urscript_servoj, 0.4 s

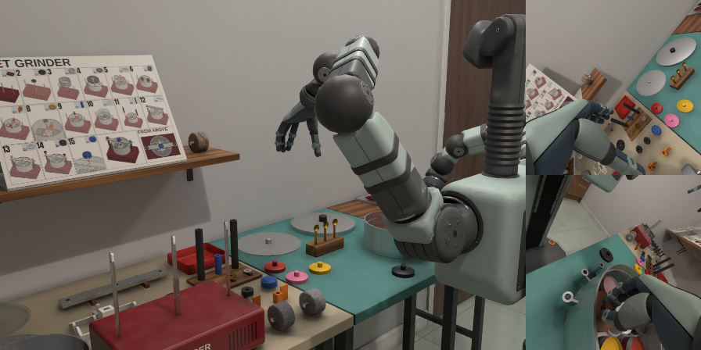R joints 152 59 14 110 33 -46 -125, 399 -292 69, -1 0 -100, 3 100 0, 6, tips 13 30 104, 20 49 105, 5 48 105, -8 36 47. L joints 170 40 64 108 84 -31 -28, 401 210 369, 0 0 -100, -100 0 0, 81, tips 13 10 103, 18 -89 104, 3 -89 105, -11 -90 102. Torso joints 629. Base. Camera -404 984 573, 75 -62 -23, -64 -77 -2
servoj([2.6511, 1.0365, 0.2437, 1.9182, 0.5718, -0.8027, -2.1831]) # right
rq_move(235) # right
set_thumb([0.013, 0.030, 0.104]) # right
set_index([0.020, 0.049, 0.105]) # right
set_middle([0.005, 0.048, 0.105]) # right
set_ring([-0.008, 0.036, 0.047]) # right
servoj([2.9640, 0.6962, 1.1127, 1.8784, 1.4611, -0.5432, -0.4913]) # left
rq_move(0) # left
set_thumb([0.013, 0.010, 0.103]) # left
set_index([0.018, -0.089, 0.104]) # left
set_middle([0.003, -0.089, 0.105]) # left
set_ring([-0.011, -0.090, 0.102]) # left
set_torso([0.629])
set_base([0.000, 0.000, 0.0000])

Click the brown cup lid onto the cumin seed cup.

servoj([2.6172, 1.0396, 0.2395, 1.9182, 0.5480, -0.7786, -2.1928]) # right
rq_move(255) # right
set_thumb([0.013, 0.040, 0.101]) # right
set_index([0.020, 0.046, 0.104]) # right
set_middle([0.005, 0.042, 0.103]) # right
